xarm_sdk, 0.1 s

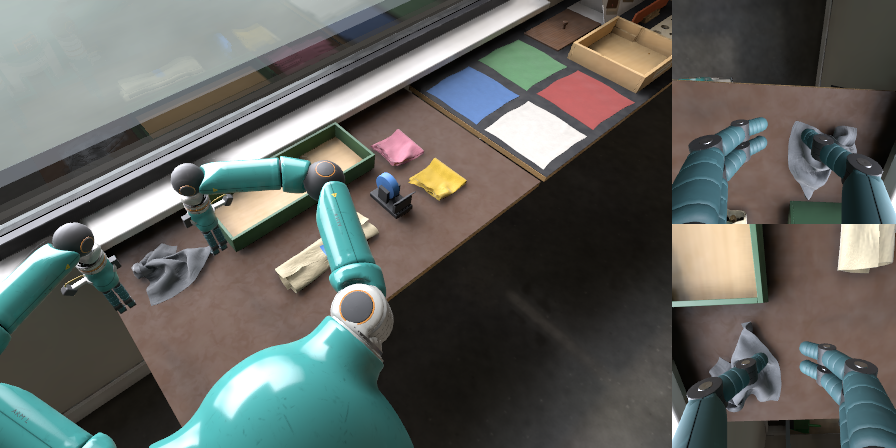R 555 -125 145, 0 1 -100, -100 -1 0, 34, tips 0 -26 146, 12 25 147, -12 25 147. L 552 124 143, 0 -1 -100, 100 0 0, 37, tips 0 28 146, 12 -26 147, -12 -26 147. Base. Camera -192 33 1119, 48 -36 -80, -62 -78 -2
right.set_servo_cartesian([554.7, -125.1, 145.1, -179.8, 0.4, -89.4])
right.set_gripper_position(232)
right.move_thumb(0.0, -26.5, 145.9)
right.move_index(11.5, 25.1, 146.9)
right.move_middle(-11.5, 25.1, 146.8)
left.set_servo_cartesian([552.2, 124.4, 143.3, -179.8, 0.7, 89.9])
left.set_gripper_position(249)
left.move_thumb(0.0, 27.7, 145.7)
left.move_index(11.5, -26.1, 146.8)
left.move_middle(-11.5, -26.5, 147.0)
base.move(0.0, 0.0, 0.0)

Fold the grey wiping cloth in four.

right.set_servo_cartesian([559.7, -125.3, 140.1, -179.8, 0.4, -89.4])
right.set_gripper_position(230)
right.move_thumb(0.0, -26.6, 145.8)
right.move_index(11.5, 25.2, 146.8)
right.move_middle(-11.5, 25.2, 146.8)
left.set_servo_cartesian([555.0, 120.2, 137.3, -179.8, 0.7, 88.9])
left.set_gripper_position(241)
left.move_thumb(0.0, 27.0, 145.7)
left.move_index(11.5, -26.2, 146.7)
left.move_middle(-11.5, -26.2, 146.9)
base.move(0.1, 0.3, 0.0)
